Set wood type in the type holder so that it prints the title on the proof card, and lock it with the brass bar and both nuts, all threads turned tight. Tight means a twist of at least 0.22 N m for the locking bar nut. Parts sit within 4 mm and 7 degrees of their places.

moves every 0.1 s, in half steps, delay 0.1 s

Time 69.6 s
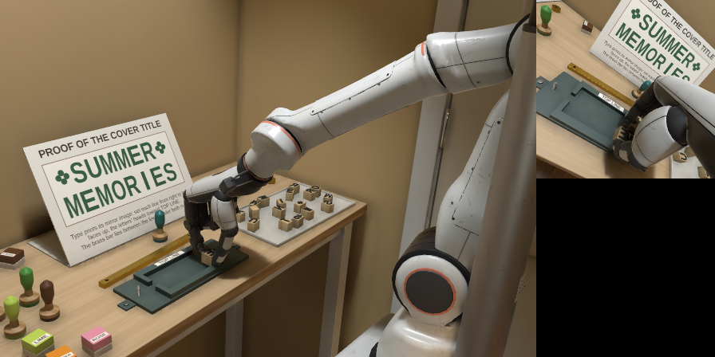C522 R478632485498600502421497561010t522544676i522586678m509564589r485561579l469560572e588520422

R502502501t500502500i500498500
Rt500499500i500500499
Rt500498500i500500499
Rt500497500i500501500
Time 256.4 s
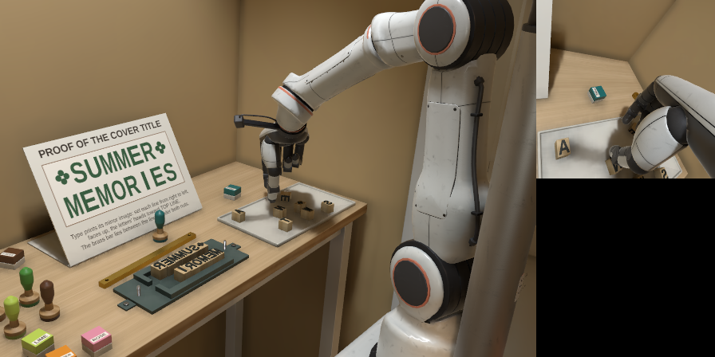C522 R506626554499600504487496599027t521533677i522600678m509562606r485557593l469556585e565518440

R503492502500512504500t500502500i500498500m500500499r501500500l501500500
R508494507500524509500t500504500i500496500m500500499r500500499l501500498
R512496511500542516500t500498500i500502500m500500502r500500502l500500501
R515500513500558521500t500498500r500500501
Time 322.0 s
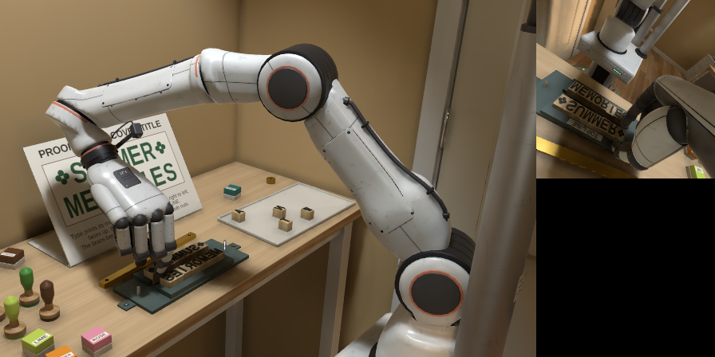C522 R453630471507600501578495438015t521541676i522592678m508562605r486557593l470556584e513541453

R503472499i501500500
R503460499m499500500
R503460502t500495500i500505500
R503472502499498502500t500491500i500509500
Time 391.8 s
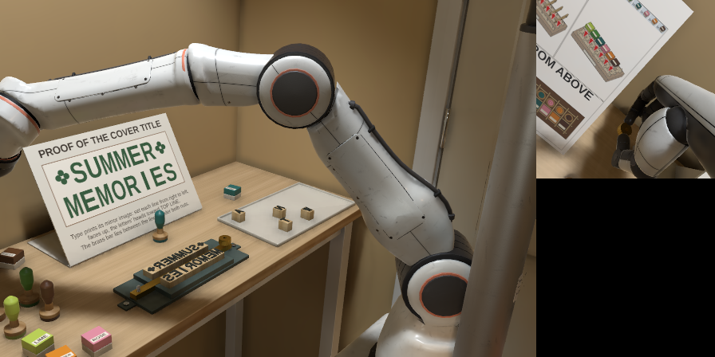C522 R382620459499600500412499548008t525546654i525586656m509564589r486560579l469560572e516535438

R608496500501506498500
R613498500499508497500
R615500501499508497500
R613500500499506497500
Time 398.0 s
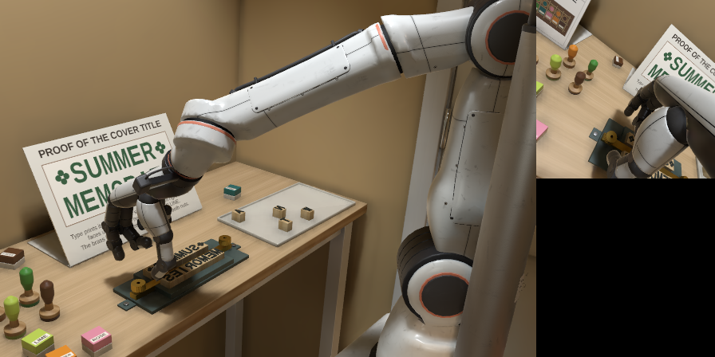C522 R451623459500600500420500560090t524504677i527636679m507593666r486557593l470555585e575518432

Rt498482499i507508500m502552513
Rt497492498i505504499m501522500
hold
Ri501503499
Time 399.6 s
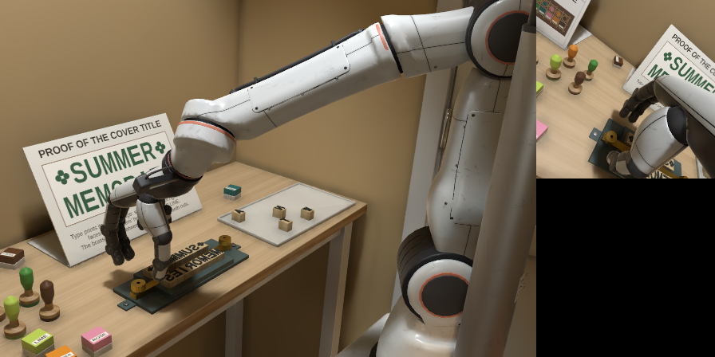C522 R451623459500600500420500560061t521525676i533606678m509609678r486557593l470555585e575518432

Rt500509500i500489500m500488500
Rt500509500i500490500m500488500
Rt500509500i500496500m500495500
Rt500503500i500497500m500495500
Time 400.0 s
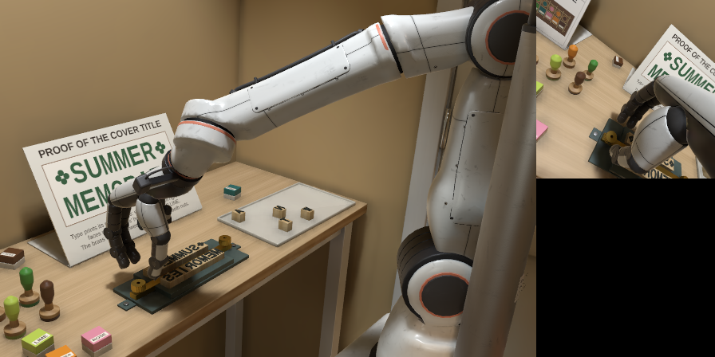C522 R451623459500600500420500560037t521536677i533594678m508595678r486557593l470555585e575518432

Rt500503500
Rt500500499i500499500m500499500
Rt500506499i500498499m500498499r500500498l500500498
Rt500502500i501500500m501500500r500500501l500500499
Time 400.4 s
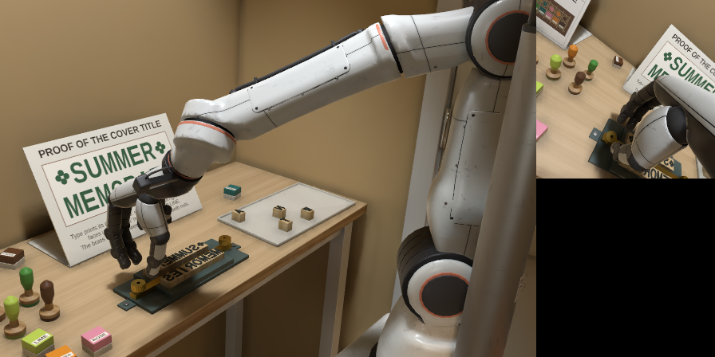C522 R451623459500600500420500560033t521539676i533592678m508593678r486557593l470555584e575518432

Rt500503500i500499500m500498500r499500500
Rt501506499i500497500m500496499r500501497l500501497
Rt500499500i500501500m500500501r500500501l500500501
Rt500498501m500502501
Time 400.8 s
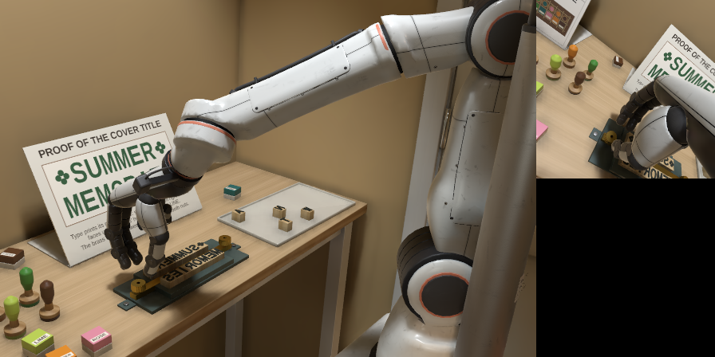C522 R451623459500600500420500560025t522544675i534590677m509590677r486558591l469556582e575518432

Ri500502501m500503501
R506498506500504500500
R511498513500506500500
R513498517500508500500
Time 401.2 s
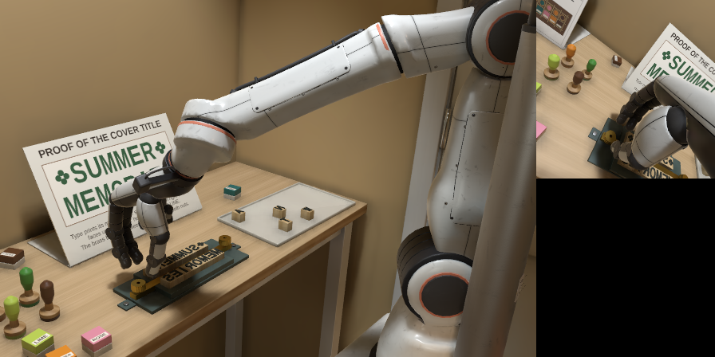C522 R452623460500600500422500562031t522540677i534592678m509593678r486557594l469555585e575518432

R515500518500510500500
R518500524500512500500
R524498530500514500500
R530498536500518500500
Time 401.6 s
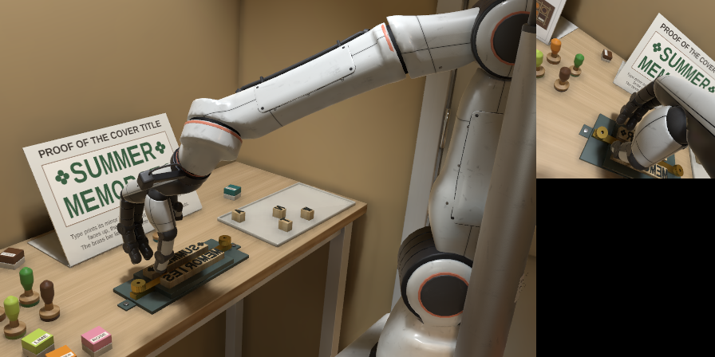C522 R456623465500600499428500569031t522540677i534592678m509593678r486557594l469555585e577518431

R531500538501520498500
R532500541501520498500
R532498541503520499500
R535498543503522499500
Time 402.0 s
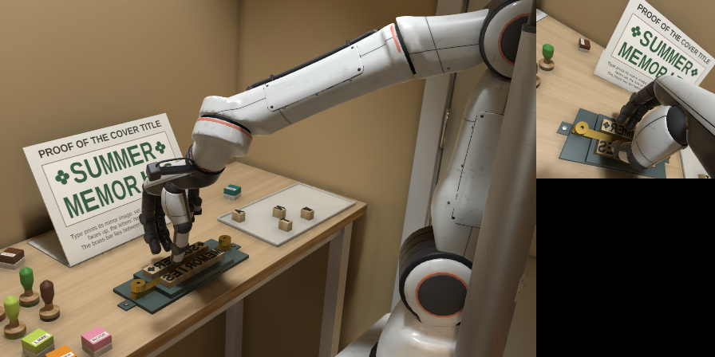C522 R463623474500600500439500579031t522540677i534592678m509593678r486557594l469555585e580518430

R534500542501522498500
R534500542501522498500
R534498542501520498500
R535498543501520498500
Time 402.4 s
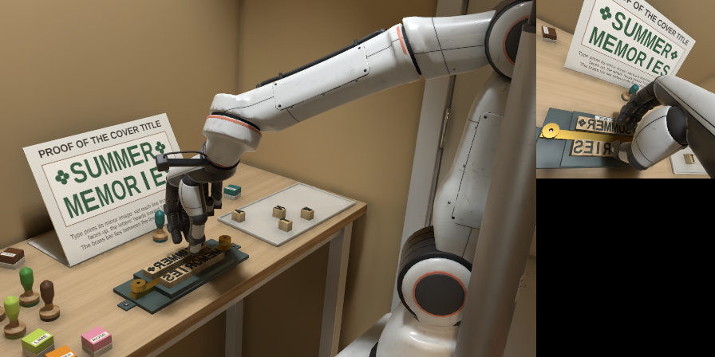C522 R469623482500600500452500587031t522540677i534592678m509593678r486557594l469555585e581519429

R535500543501522498500
R534500542503522499500
R532500541503522499500
R529500537501520498500
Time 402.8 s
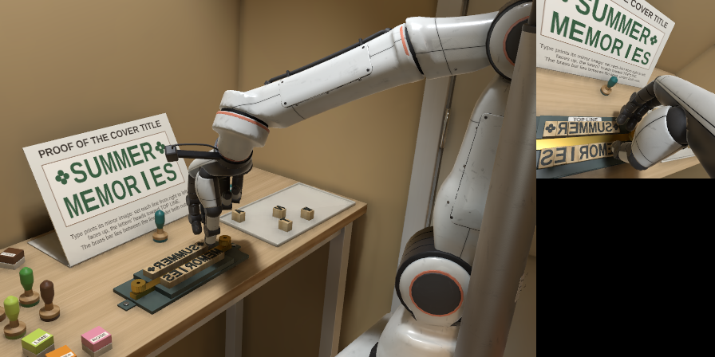C522 R478623492500600500468500595031t522540677i534592678m509593678r486557594l469555585e582519428

R525500533501516498500
R524498530501514498500
R522498526501514498500
R516500521503510499500
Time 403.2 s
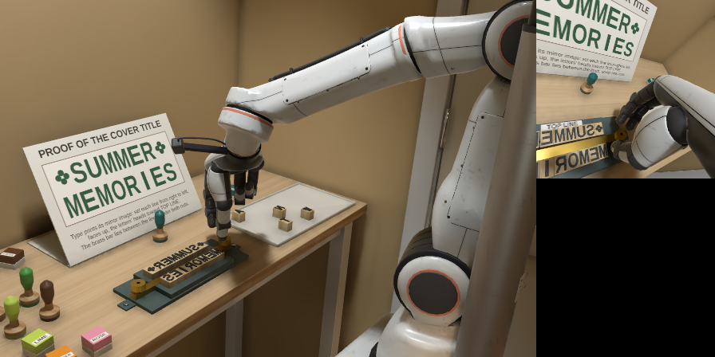C522 R483623499500600499480501598031t522540677i534592678m509593678r486557594l469555585e581519427

R509500512502506501500
R506500506500504500500
R506500506
R504508505501502498500
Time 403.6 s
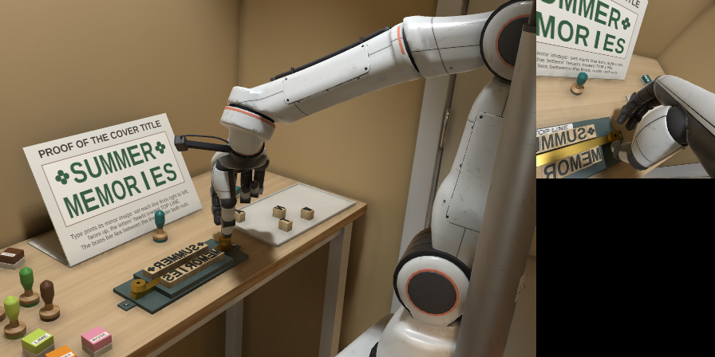C522 R484623501500600500483500599031t522540677i534592678m509593678r486557594l469555585e581519427

R502516501
R500518500
R500514500
R502508501
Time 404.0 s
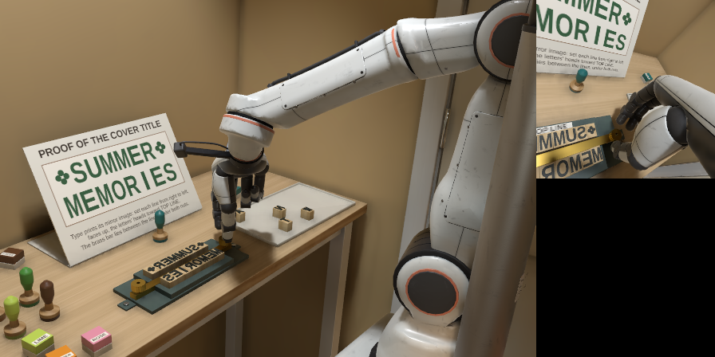C522 R485627501501600500484500599031t522540677i534592678m509593678r486557594l469555585e579518428

hold
hold
hold
R500504500
R500508500
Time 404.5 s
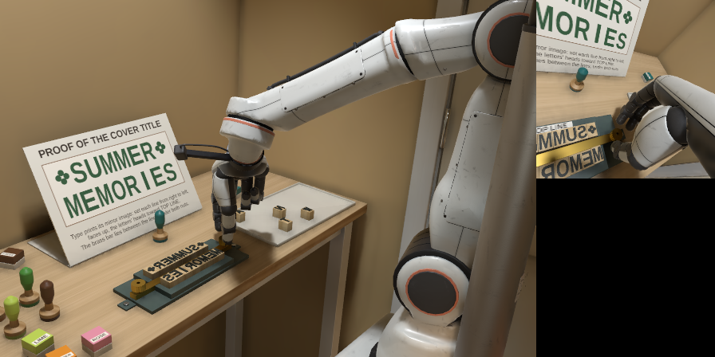C522 R485627501500600500484500599031t522540677i534592678m509593678r486557594l469555585e578518428

R500514500499500502500
R498518499t500504500i500496500m500497500
R498516499t500506500i500494500m500495500
R500510500500498500500t500506500i500494500m500495500
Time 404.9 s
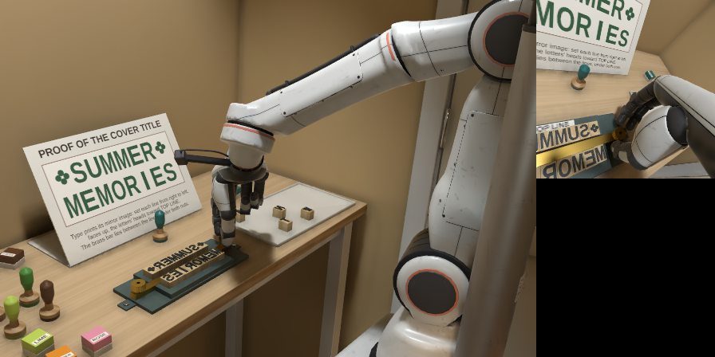C522 R484631501500600500484500599028t522542677i534590678m509591678r486557594l469555585e576518429

Rt500505500i500496500m500495500
R502500501500504500500t500505499i500497499m500498499r500500499l501500499
R500500500500534500500t500509497i499495498m500496498r500500496l501501496
R500502500500568500500t500505498i499496498m500498498
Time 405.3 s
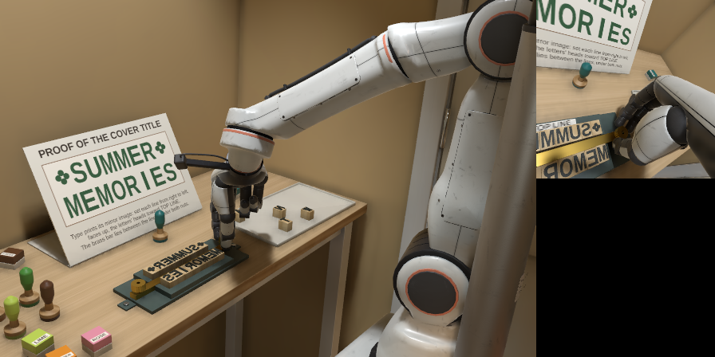C522 R484632501500600499487500599018t522547677i534586678m509587678r486557594l470555584e574518430

R498502499498592499500t501506498i499494498m500497499r500500496l501501496
R499500502498602499500t502509498i499493499m500496499r500500496l501501496
R499500502497610498500t502514496i498491498m500494498r500500496
R499500502497614498500r500501496l500501497
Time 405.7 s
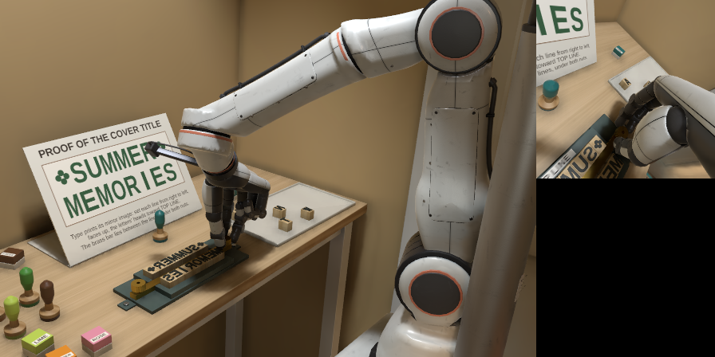C522 R484632501498600500546501589017t521548676i534585678m509586677r486557589l470557579e559518436

R499502502497614498500t502512497i499493498r500501496l500501497
R499502502495616497500t503510498i499494498m500496499r500501496l500501497
R501502503495618497500t503509498i499495498m500497499r499501496l500501497
R501502503496618500500t503507498r499501497l500501497
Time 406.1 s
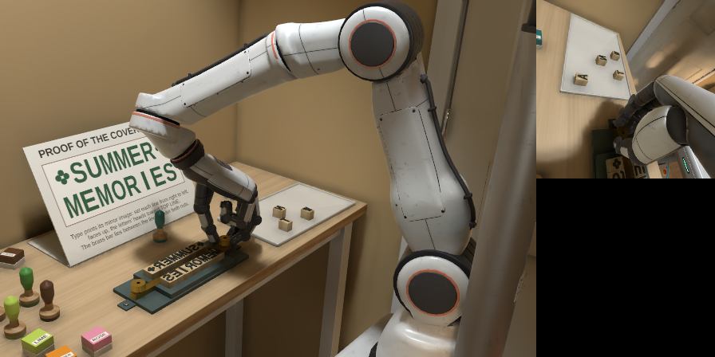C522 R483632502499600501599501511016t521548676i534585678m509586677r486558583l470558575e534527451

R501500503496618500500t502506499i499496499m500498500r499501497
R502500504495614501500t502505499r500502499
R503500502496602502500l500500501
R503498502496584502500t501503499i499496499m500498499r500501501
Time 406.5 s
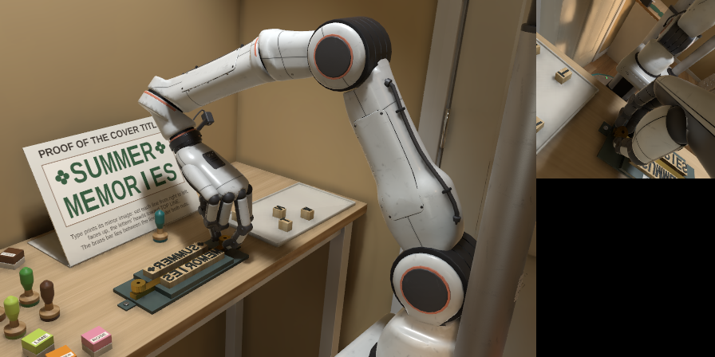C522 R484632502500600500571500430016t522548677i534585678m509586678r486560580l469559573e533531462

R502498501498528503500t500501500i500499500m500499500l500500501
R501496498500458504500t499500500i500501500m500499500r500499499l500500499
R499492495501414503500t499499500i500502500m500500499
R499488497502390501500t499498500i500503500m500502500
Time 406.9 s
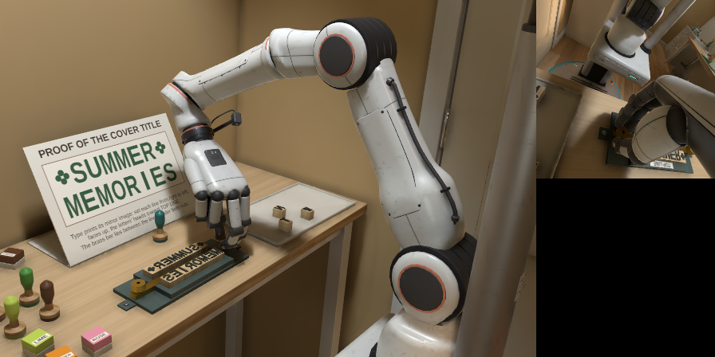C522 R484631502499600499570500428019t522547677i535586679m509587679r486560581l468559573e532531461

R499486497503384499500t500498500i500503500m500503500
R500490496503382499500t500496500i500505500m500504500r500500501l501500501
R502494497504382500500t500495500i499505500m500504500r500499503l500500504
R504496498504384500500r500498509l501499505
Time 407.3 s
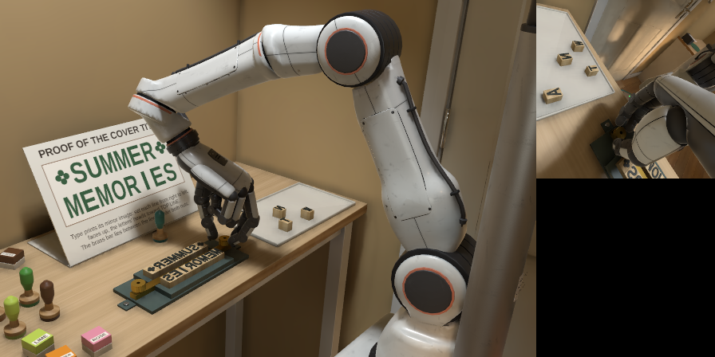C522 R483630502498600499600501497024t521545677i535590679m509590678r486559580l468559573e535527452

R504498498504380500500i499501500r500499507l501497508
R504502498504382500500t500503500i500496500m500497500r500499510l502497509
R504504498504390500500t500506500i500493500m500494500
R503506499504394500500t500506500i500493500m500494500
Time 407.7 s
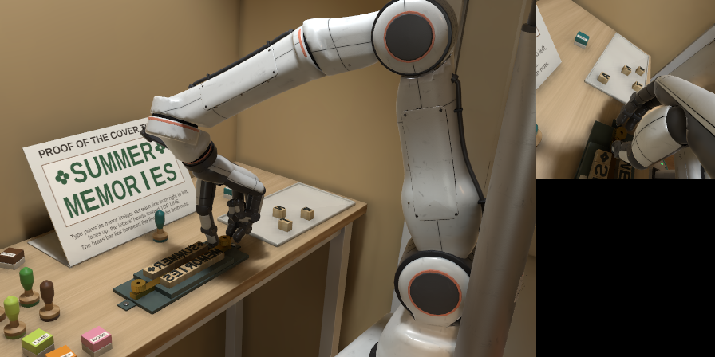C522 R484631501499600499557501582027t521542677i534591679m509591678r486557591l470556583e558519437

R503504499503402502500t500503499i500497499m500498499
R505500499503408502500t501509497i499495498m500495498r500501498l500500498
R505500499503452502500r500500496l501500496
R503498499501522503500t500511497i499493498m499495498r500500496
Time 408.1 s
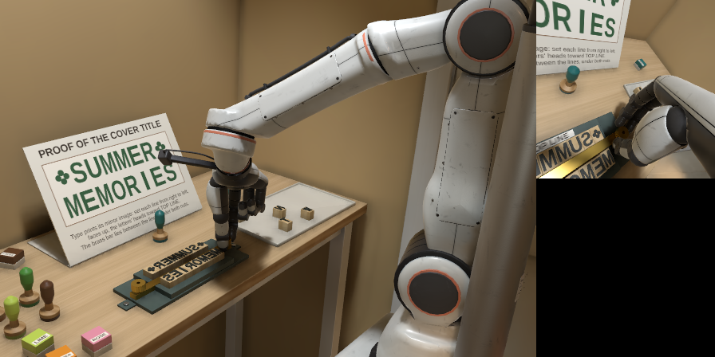C522 R484632501500600499492501600017t522548676i534587678m509586678r486557593l470556584e574518430

R500498500500572500500t499511497i499492498m499495498r500500496l501501496
R497498501501596498500t500512497r500500496l501501496
R497500501499606497500m500494498r500500496
R499500502497610498500m500495498r499501496l500501497
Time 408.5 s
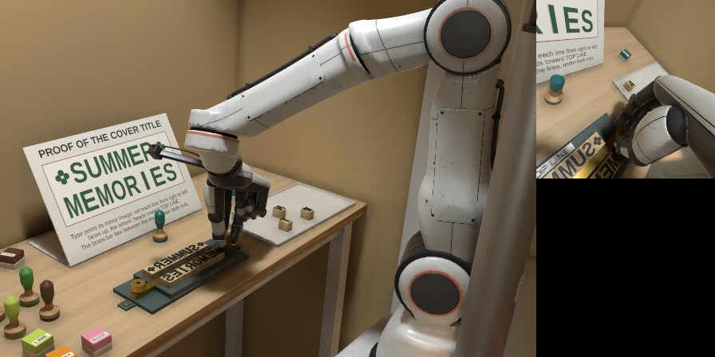C522 R484632501499600500547500588015t520549676i534585678m508586678r486557587l471557578e555519438

R501500503497612498500t503509497i499494498r499501496l500500497
R501500503497616498500t503504499i499497499m500498499r500501496l500501497
R501500503497616498500r500501496l500501497
R501500503496616500500t502506499i499496499
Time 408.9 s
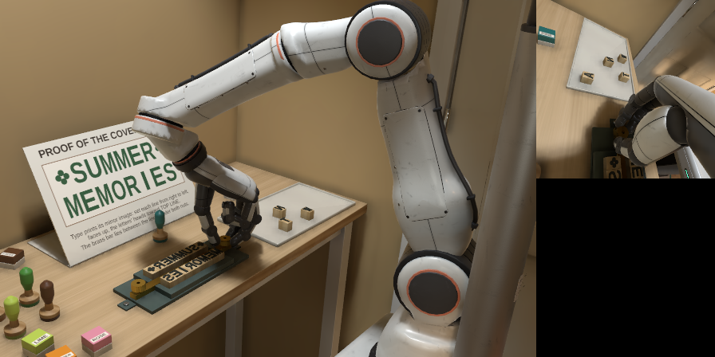C522 R483632502499600501598501520016t521548676i534585678m509586678r486558582l470558575e536526450

R501500503496614500500t502508498m500497499r499502498l500501498
R502500504495616501500i499495498
R502498504495608501500r499502499l500501499
R503498502496598502500t501506498r500502499
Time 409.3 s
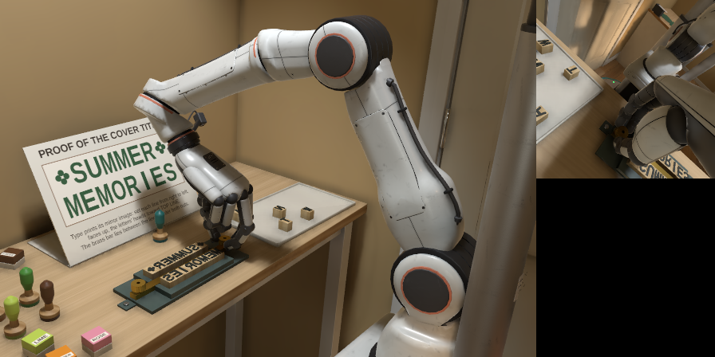C522 R483632502500600501578500438016t521549676i534585678m509586678r486560580l469559573e532531462

R503498502496574502500t502507498
R502496501498536503500t502508498m500495498
hold
Rt503510497m499491496
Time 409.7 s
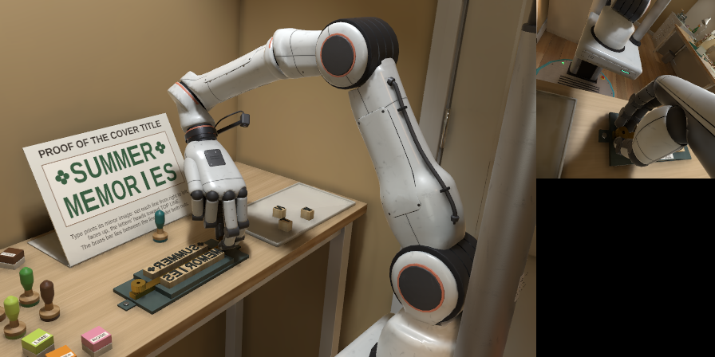C522 R484632502501600500544499410018t520548676i534585677m510589679r486561579l469560572e535531464

Ri499495499
R500496500501488503500t502506498i499497499m499495498
R500496500501456503500t500501500i500499500m500499500
R499492497502424501500t500499500i500501500m500501500
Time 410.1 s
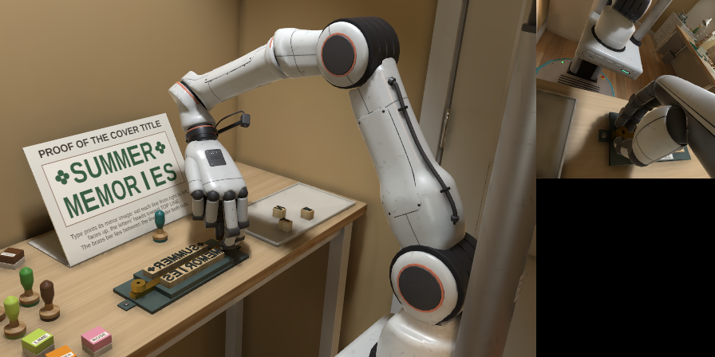C522 R484632502500600500548500412017t520548676i534585678m509589679r486561579l469560572e535531464

R499488497502400501500t499498500i500501499m501504500
R499488497502388501500t499498500i500502499m500504500
R500490496503382499500t499497500i500502500m500504500
R502492497504380498500t500495500i500504500m500503500r500498503l501498503
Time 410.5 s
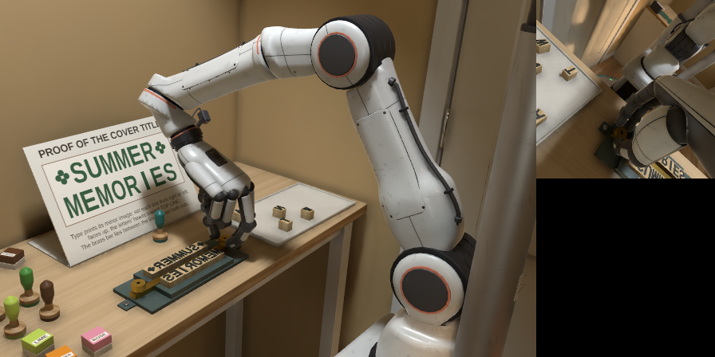C522 R483630502498600499596502474023t520546676i534588677m510591678r486561579l469560572e534528453

R502494497505382499500i500504501r500499505l500498505
R503496499504382500500r500495507l501497508
R503500499503382499500t501498501m499499500r500498508
R504504498503384499500t501504501i500496500m499495500r500498509l501498507
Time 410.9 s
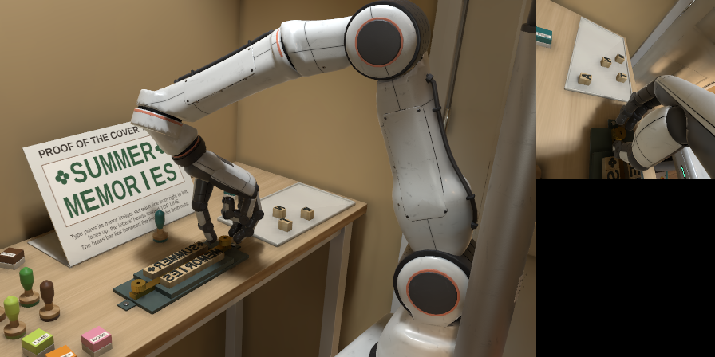C522 R483630502499600499587502550030t520542676i534592678m510594678r486559584l469557577e544522443

R504506498503390502500i500494500m499494500l501499505
R505506499503396502500t501506500m500494500
R505502499503404502500t500503499i499498499m500498499
R505500499503426502500t500510497i499495498m500495498r500501498l500501498
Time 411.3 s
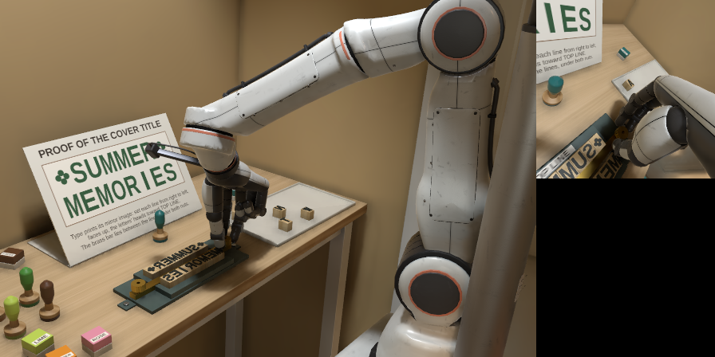C522 R484632501500600499521501598021t522546677i534587678m509588678r486557593l470555584e566518434

R503500499502488504500t501514496i499493498m500493497r500500496l501500496
R500498500502550501500t501516495i499491498m500492497r500500496l501501496
R497498501500586500500t501517495i498491497r500500496l501501496
R497500501498600499500t502515496i498492498r500500496l501501496
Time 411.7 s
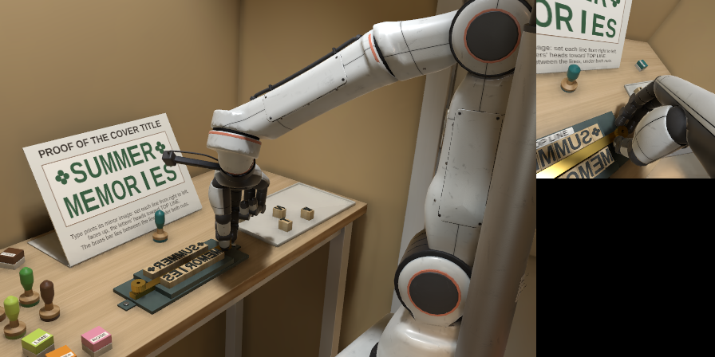C522 R484632501499600499518501598015t521549676i534586678m509585677r486557589l470556581e565518434

R497500501499610497500t504513496i498493498m500494498r500501496
R496500502498616496500t509508498i499496499m500497499r500501496l500501497
R495500504497616498500t511502500i499497499m500501500r500501496l500501497
R496500507497616498500r499501496l500501497
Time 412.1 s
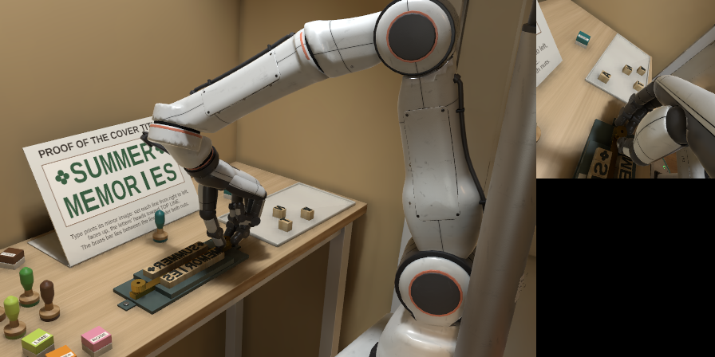C522 R484632501499600501585501552014t516550675i534587678m509583677r486558584l470557576e542523444

R498500508497616498500i498494498r499501497
R501502507496614500500t504507498m500499499r499502498l500501498
R503500506496614500500t503509497i499493498m500497499
R504500505495616501500t503511497i499493498m500496499r500502499l500501499
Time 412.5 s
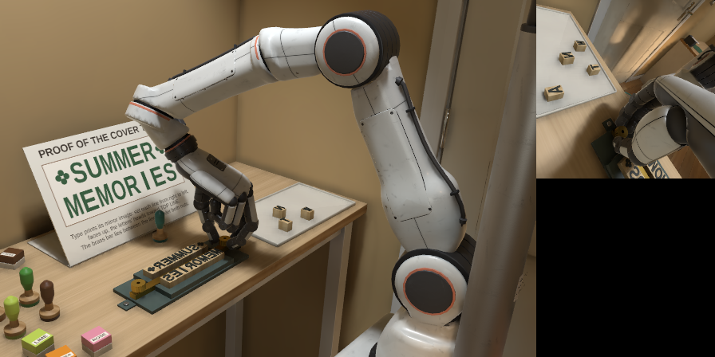C522 R483632502500600501594500466016t522549676i533587678m509585677r486559581l469559574e531530458

R504500505496606502500t503513497i499492498m500495499r500502499
R505498503498586503500t502511497i498493498m500496499
R503496502498526503500t501505499i499497499m500498499r499500500
R502496501498458503500t501500499i500501500m499498498r500499500
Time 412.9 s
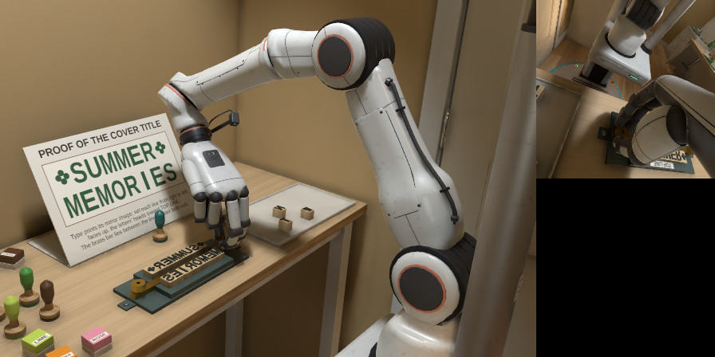C522 R484632502500600500550500414017t522549676i533585678m509588679r486561580l469559573e534531464

R499492497501412503500t501499500i501502500m499499499
R499488497502390501500t500498500i500502500m500501500
R502486497503384499500t499498500i500502500m500502500
R501490498503382499500t500496500i500504500m500504500
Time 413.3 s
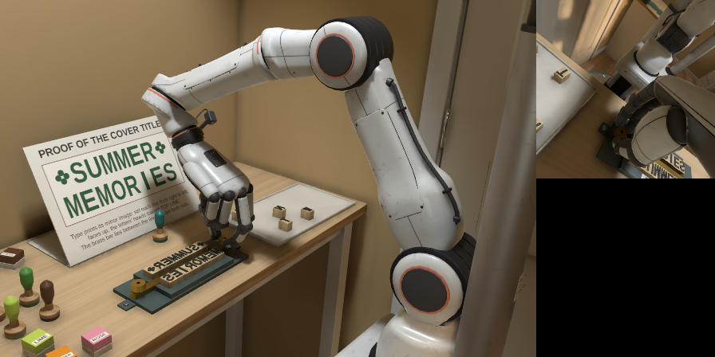C522 R483631502499600499589501454019t523547676i534588678m509587677r486560580l469559573e532530458

R501494498504382500500t499496500r500499503l500499502
R502496497504380500500t499496500m500503500r500499505
R504498498503384499500m500502500l501497508
R504504498503384499500t499501500i499498500m500500501r500498511l501497510
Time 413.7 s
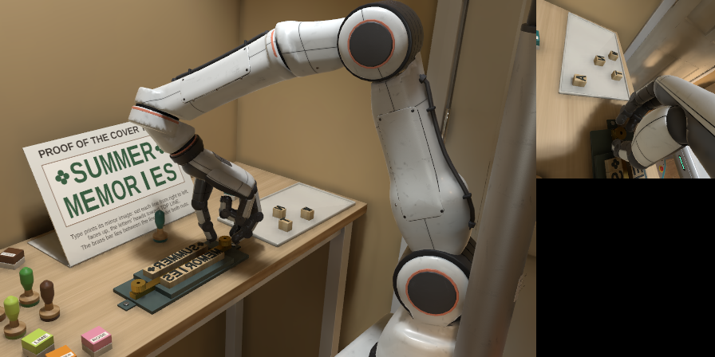C522 R483630501499600499587501550028t522542676i534592678m509591677r486559584l469558575e546521442

R504506498503386502500t499504501i499495500m500496501
R505506499503392502500
R504504500503402502500t500504500i500495500m500495500l501500501
R504500500502410504500t500503499i500498500m500498499
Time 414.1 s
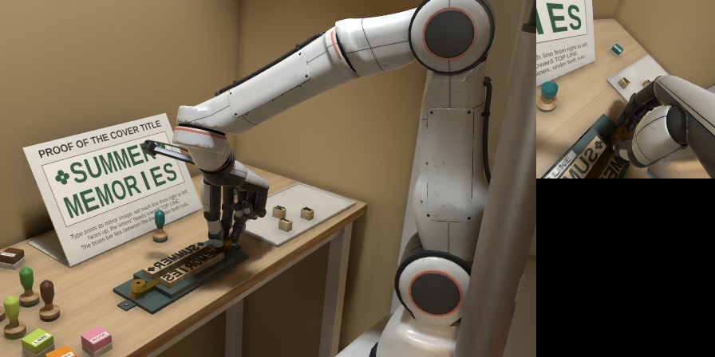C522 R484632501500600499530501595022t521545677i533588678m509588678r486557593l469555584e563518435

R505500499502452504500t500508498i500496499m500496498r500501497l501501498
R503498499503520502500t501513496i499494498m500494497r500500496l501500496
R498500499500574500500r500500496l501501496
R497500501500596500500t501509497r500500496l501501496
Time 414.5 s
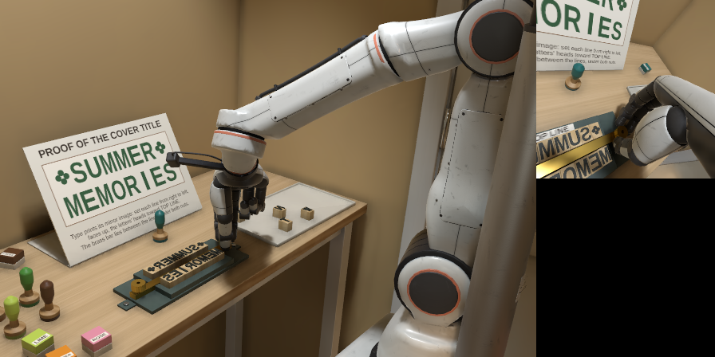C522 R484632501499600499509501600016t521549676i534586678m509586677r486557591l470556582e567518433

R497500501498606499500t502510497r500500496l501501496
R496500502497614498500t507510498r500500496
R495500504497618498500t511508499m500498500r500501496l500500497
R494500506497618498500t516506499r499501496l500500497
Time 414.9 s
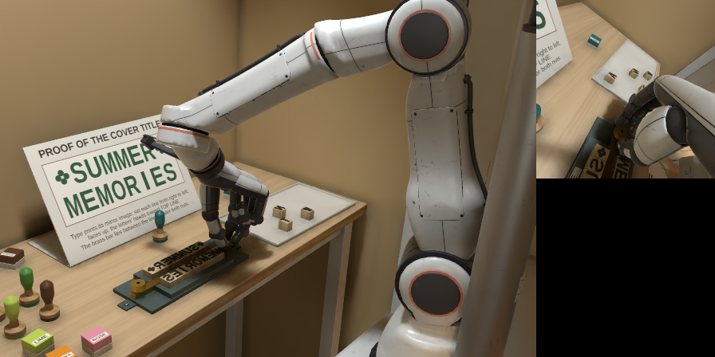C522 R484632501498600500579501562012t514551675i534587678m509583676r487557586l471557577e545522443

R496500507497618498500t511506499i499494498m500501500r499501496l500501497
R498500508497618498500t508505499i499495498m500501500r499501497l500501497
R501500510496614500500i499493498r500502498l500501498
R503500506496616500500t502507498r500502498l500501498
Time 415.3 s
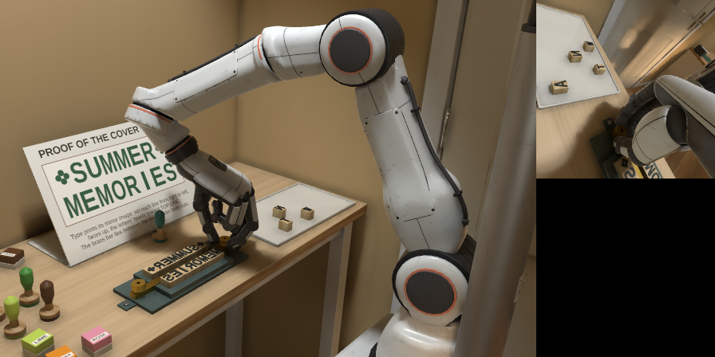C522 R483632501500600501599501488016t523549676i534587678m509584677r486558582l470558574e533528453

R504500505497610501500t502508498i498493498m500498500l500501499
R504498505498596503500r499502499
R505498503498574503500r499502499
R503498502498536503500i499494498m500495497
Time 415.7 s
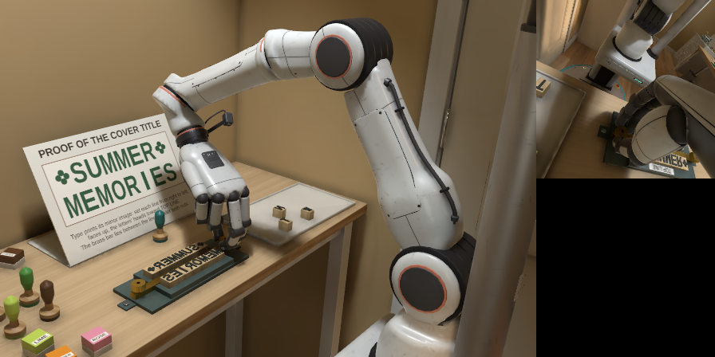C522 R483632502501600501558500418017t523549676i533587678m509587678r486560580l469559572e533531463

Rt502507498i500496499
Rm499492496
Rt503509497i499495498m499491496
R500496500499488502500t502505499i499497499m499494498
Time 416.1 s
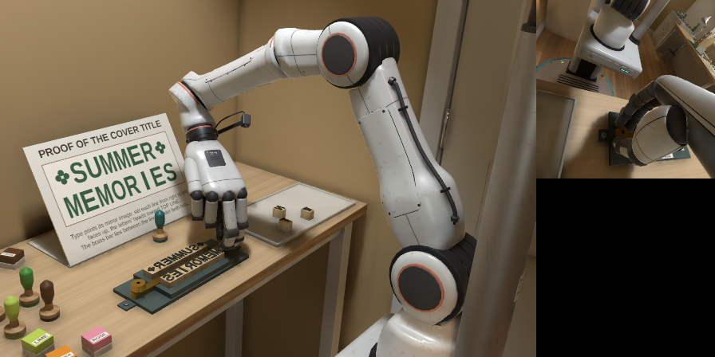C522 R484632502500600500545500410018t522548676i534586678m509589679r485561580l469559572e535531464

R500496500499456502500t500501500i500499500m500499500
R501494498502424501500t500499500i500501500m500501500
R499490497503400499500t499498500i500501500m501504501
R500488496503388499500t499498500i500502500m500504500
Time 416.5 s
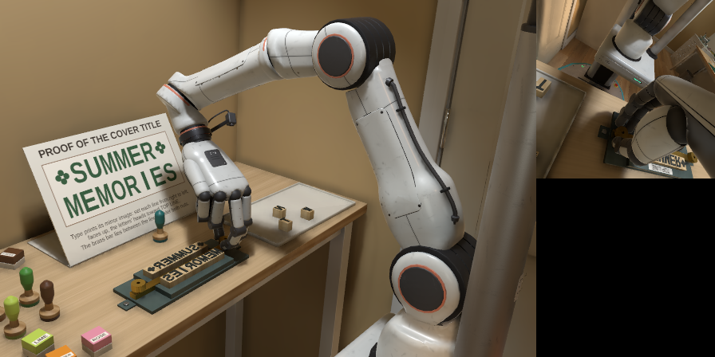C522 R484631502499600499577501436020t523547676i534587678m509589679r485561580l469559572e532530460

R500490496503384499500t499497500i500502500m500504500
R502492497503386499500t500496500i500504500m500504500
R502494497505382499500t500496500i500503500m500502500r500499502l500499502
R504498498504382500500t500497500r500500505l501496504
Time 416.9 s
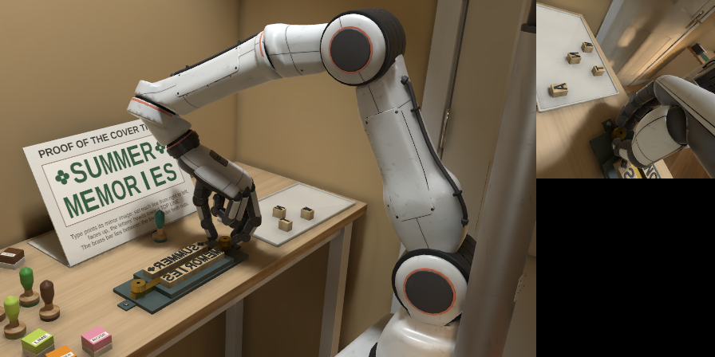C522 R483630502498600498600502507026t522544676i533590678m509593679r485561580l469559572e536526450

R504502498504384500500m500499499r500498505l500499506
R504504498504386500500t499504500i500496500m499494499r500497512l501498510
R504506498503390502500i500495500m500494499
R505506499503398502500i500495500m500495500
